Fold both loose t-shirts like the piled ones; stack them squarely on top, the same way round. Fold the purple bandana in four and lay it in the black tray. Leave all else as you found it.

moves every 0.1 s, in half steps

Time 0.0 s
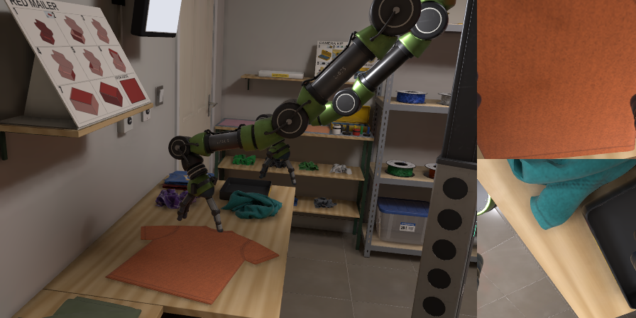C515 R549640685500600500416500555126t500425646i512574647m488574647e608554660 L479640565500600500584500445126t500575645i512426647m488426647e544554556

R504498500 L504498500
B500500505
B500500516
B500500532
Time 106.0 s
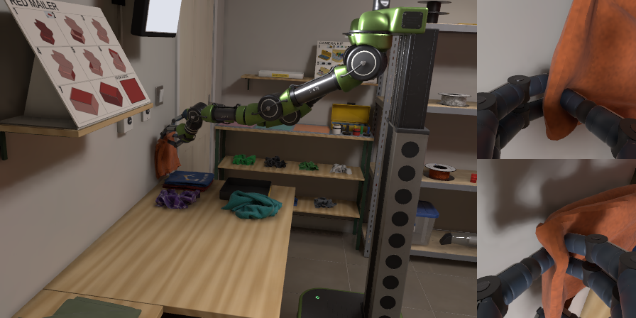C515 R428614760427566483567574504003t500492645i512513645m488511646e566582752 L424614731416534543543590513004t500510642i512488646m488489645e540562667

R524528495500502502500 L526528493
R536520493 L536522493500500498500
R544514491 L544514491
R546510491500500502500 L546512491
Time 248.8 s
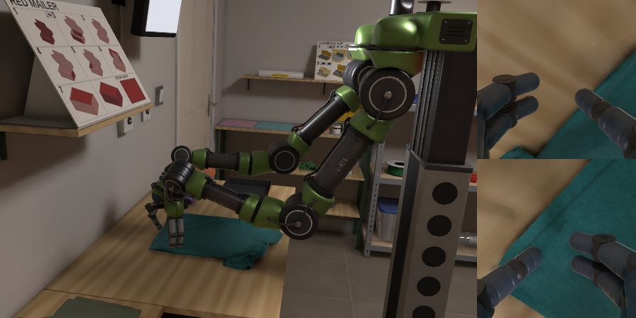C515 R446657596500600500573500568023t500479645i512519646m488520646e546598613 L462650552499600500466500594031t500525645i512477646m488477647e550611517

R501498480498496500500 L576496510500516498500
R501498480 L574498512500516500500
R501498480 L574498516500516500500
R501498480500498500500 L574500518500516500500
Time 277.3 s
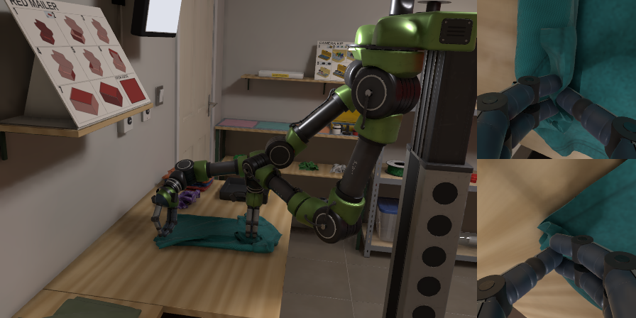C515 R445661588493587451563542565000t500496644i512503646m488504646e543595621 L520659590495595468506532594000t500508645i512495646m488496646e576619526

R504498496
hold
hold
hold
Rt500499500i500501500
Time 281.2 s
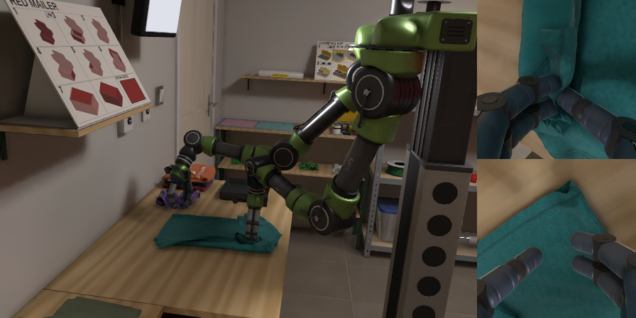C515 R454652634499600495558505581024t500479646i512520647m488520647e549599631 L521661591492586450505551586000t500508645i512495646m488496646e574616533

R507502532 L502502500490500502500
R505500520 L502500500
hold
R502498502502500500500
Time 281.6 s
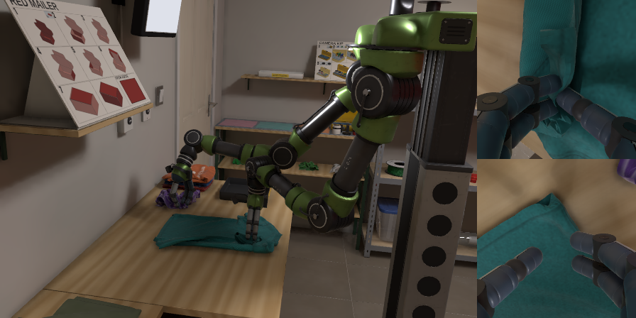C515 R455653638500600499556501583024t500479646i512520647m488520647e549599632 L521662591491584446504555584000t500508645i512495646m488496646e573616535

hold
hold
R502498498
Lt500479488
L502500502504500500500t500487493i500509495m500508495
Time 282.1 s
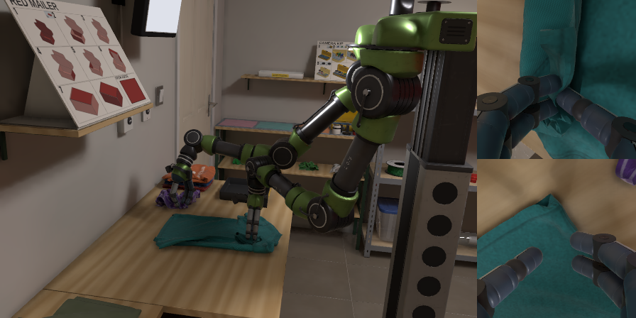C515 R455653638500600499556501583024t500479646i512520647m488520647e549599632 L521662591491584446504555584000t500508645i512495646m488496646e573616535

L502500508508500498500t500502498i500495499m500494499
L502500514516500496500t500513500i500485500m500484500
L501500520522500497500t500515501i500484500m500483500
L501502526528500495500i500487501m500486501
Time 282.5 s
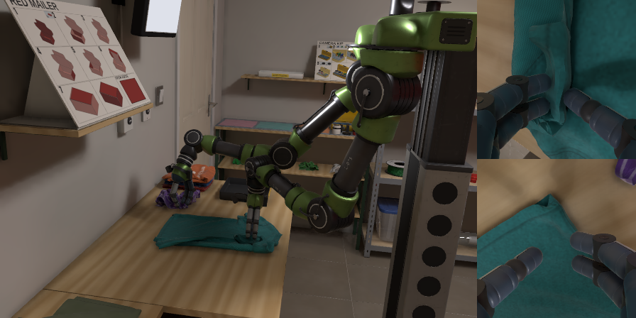C515 R455653638500600499556501583024t500479646i512520647m488520647e549599632 L521662593492587451505549587017t500518645i512484646m488484646e573616534

L503502532530500495500t500505501i500494501m500494501
L503502536532500495500
L503500538534500495500
L503500538534500495500t500499500i500501500
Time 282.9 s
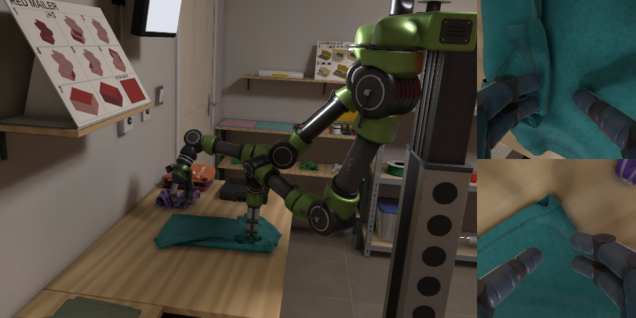C515 R455653638500600499556501583024t500479646i512520647m488520647e549599632 L521663598495593464506536593028t500523646i512478647m488478647e574617532

L503500536534500495500
L505498536534498495500
L503494536534498495500
L497486532532498495500
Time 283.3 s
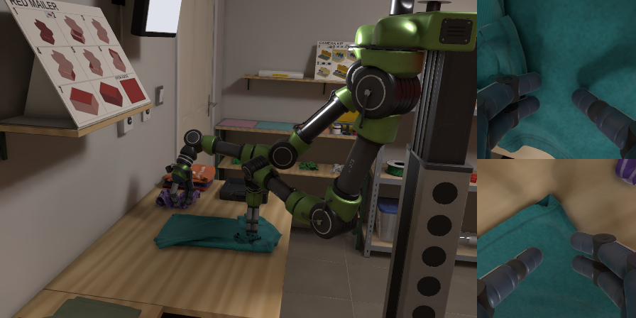C515 R455653638500600499556501583024t500479646i512520647m488520647e549599632 L522663606498599484506516599027t500522646i512479647m488478647e574617530

L493478526528498497500
L490472518522498497500
L486466512516496498500
L484466506
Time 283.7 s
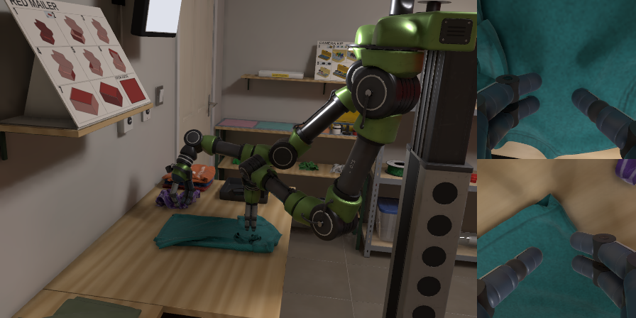C515 R455653638500600499556501583024t500479646i512520647m488520647e549599632 L520659610500600497505503600027t500522646i512479647m488478647e574618528

L486468504506496500500
L490474502
L492480500
L496486500
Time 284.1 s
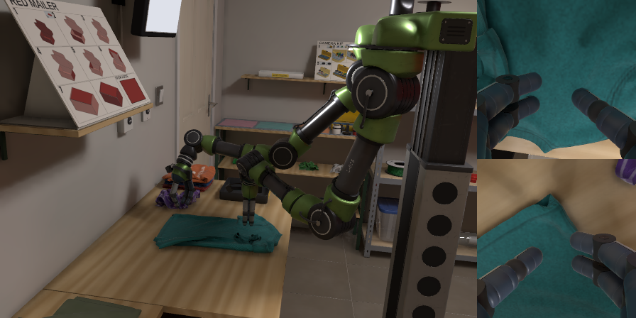C515 R455653638500600499556501583024t500479646i512520647m488520647e549599632 L518655611500600500504500600027t500522646i512479647m488478647e573617529

hold
hold
hold
hold
L494496494500498500500t500499500i500501500m500502500
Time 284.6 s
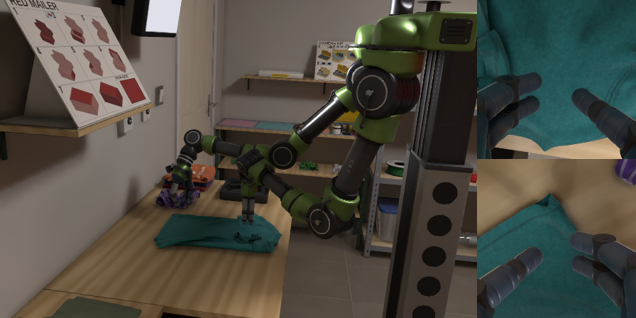C515 R455653638500600499556501583024t500479646i512520647m488520647e549599632 L517654611500600500504500600026t500522646i512479647m488478647e573617530

L486494492
L474490485
L464488481
L453484477500498500500
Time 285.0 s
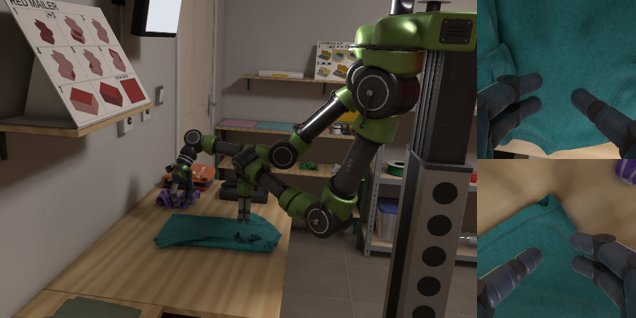C515 R455653638500600499556501583024t500479646i512520647m488520647e549599632 L513653609500600500503500600024t500521645i512480647m488480647e571617530

L445484473
L439484470502498500500
L437486466
L437490464500498500500
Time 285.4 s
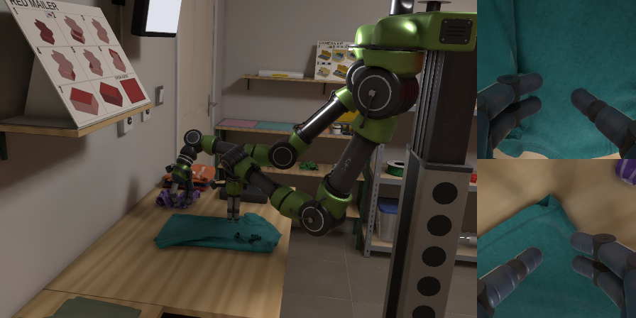C515 R455653638500600499556501583024t500479646i512520647m488520647e549599632 L503651604500600501502499600024t500521645i512480647m488480647e567615530

L437494464500498500500
L437498464500496500500
L437500462
L437498462
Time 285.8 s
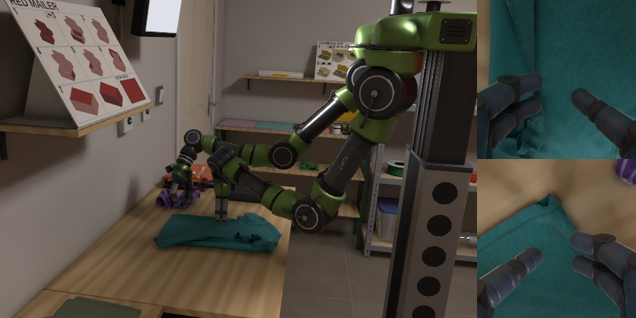C515 R455653638500600499556501583024t500479646i512520647m488520647e549599632 L493650599501600501500499600024t500521645i512480647m488480647e562614530

L439498462500498502500
L439498460500498502500
L439498462500496500500
L439500460
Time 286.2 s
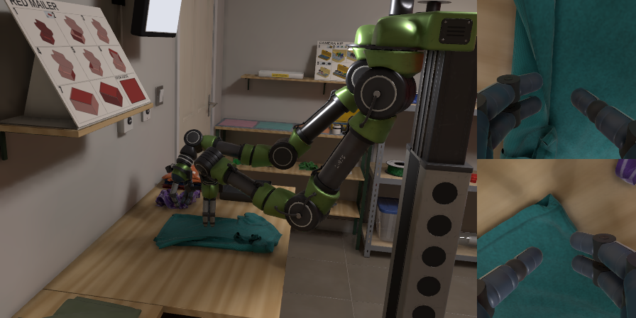C515 R455653638500600499556501583024t500479646i512520647m488520647e549599632 L483650593501600501499499600024t500521645i512480647m488480647e556612530

L439500460
L439500460500498502500
L439500460
L437500462500498502500
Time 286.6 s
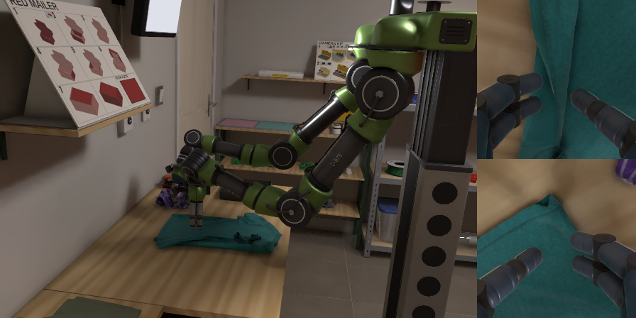C515 R455653638500600499556501583024t500479646i512520647m488520647e549599632 L473651587500600500498500600024t500521645i512480647m488480647e550609530

L437500462500498500500
L437498464500496500500
L437500464
L437506466
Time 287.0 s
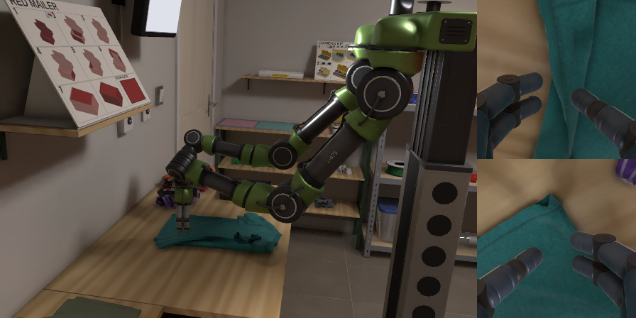C515 R455653638500600499556501583024t500479646i512520647m488520647e549599632 L463651581501600500496500600024t500521645i512480647m488480647e543606529

L439512468500498502500
L441522470
L443526472
L447528475500498500500
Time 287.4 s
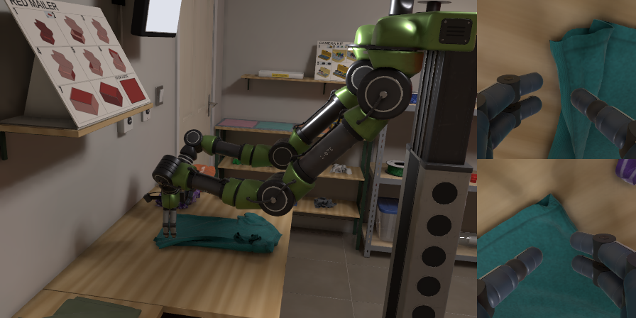C515 R455653638500600500556501583024t500479646i512520647m488520647e549599632 L454654578500600500495500600024t500521645i512480647m488480647e536601529

L455528479500498500500
L464524483
L474518487500498502500
L484510492
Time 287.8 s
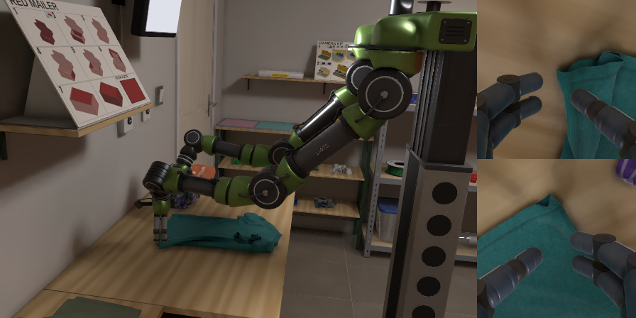C515 R455653638500600500556501583024t500479646i512520647m488520647e549599632 L447659575501600500494500600024t500521645i512480647m488480647e530596529

hold
hold
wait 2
L504506500
L506516500
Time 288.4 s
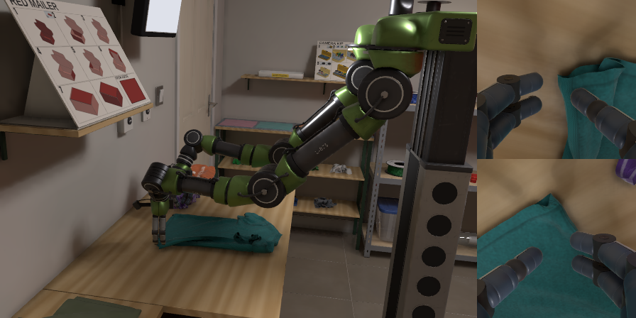C515 R455653638500600499556501583024t500479646i512520647m488520647e549599632 L447659574500600500494500600024t500521645i512480647m488480647e530595529

L510522502
L510526502
L510526502500502500500
L510526502
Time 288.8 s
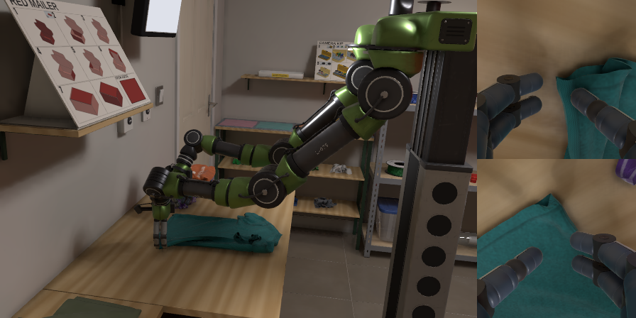C515 R455653638500600500556501583024t500479646i512520647m488520647e549599632 L448663575500600500494500600024t500521645i512480647m488480647e530595529

hold
hold
hold
L502500498
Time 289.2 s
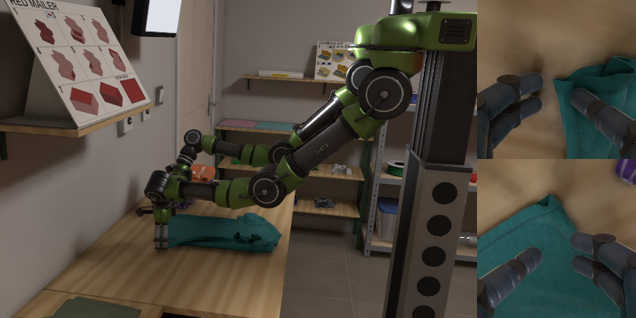C515 R455653638500600499556501583024t500479646i512520647m488520647e549599632 L448665575500600500495500600024t500521645i512480647m488480647e530595529

hold
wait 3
L502500498
L502504498
L502506500
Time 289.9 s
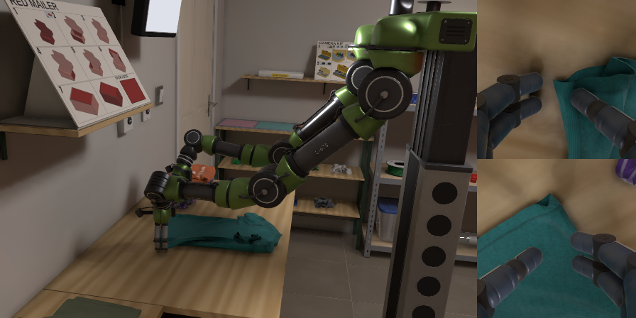C515 R455653638500600500556501583024t500479646i512520647m488520647e549599632 L448666575500600500495500600024t500521645i512480647m488480647e530595529

L504508500
L504510498
hold
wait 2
Lt500498501i500505500m500505500
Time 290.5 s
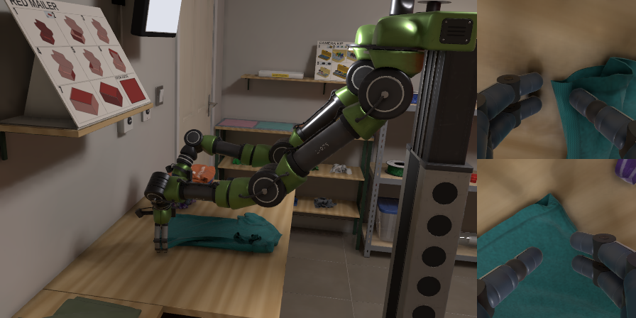C515 R455653638500600499556501583024t500479646i512520647m488520647e549599632 L448666575500600501495499600023t500520645i512480647m488480647e530595529

L504506496t500497501i500506500m500506500
Lt500497501i500506500m500506500
L504506496t500496501i500506500m500506500
Lt500495500i500506500m500506500
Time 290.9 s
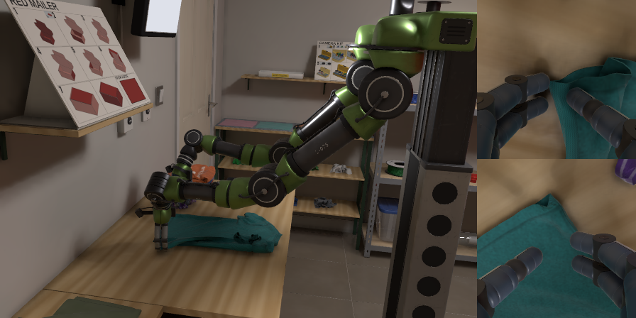C515 R455653638500600499556501583024t500479646i512520647m488520647e549599632 L448666575500600501495499600014t500517646i512486647m488487647e530595529

L504506496t500495500i500506500m500506500
Lt500501500i500506500m500506500
L504504496i500506499m500506499
Li500506499m500506499
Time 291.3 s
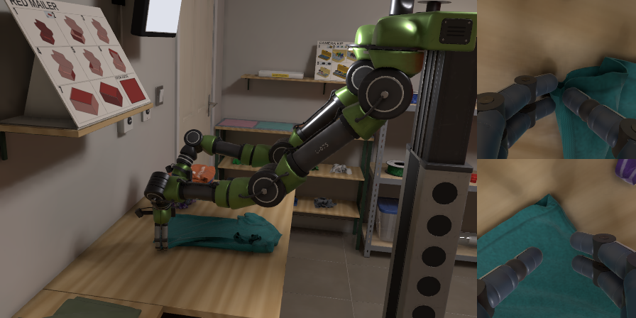C515 R455653638500600499556501583024t500479646i512520647m488520647e549599632 L448666575500600501495499600004t500514645i512493647m488494647e530595529

L504504496i500506500m500506500
Li500505500
L504506498t500493497i500505497m500505497
Lt500484494i500511494m500511494
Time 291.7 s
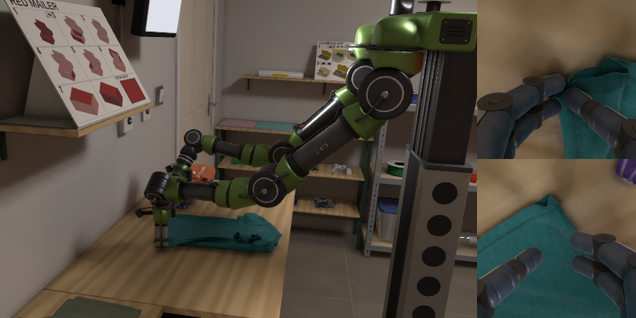C515 R455653638500600500556501583024t500479646i512520647m488520647e549599632 L448666575500600501495499600000t500514645i512499646m488499647e530595529

Lt500478490i500515491m500516491
Li500513493m500515492
L504502496
hold
L504504496
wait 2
L502498498
L502490498498498502500
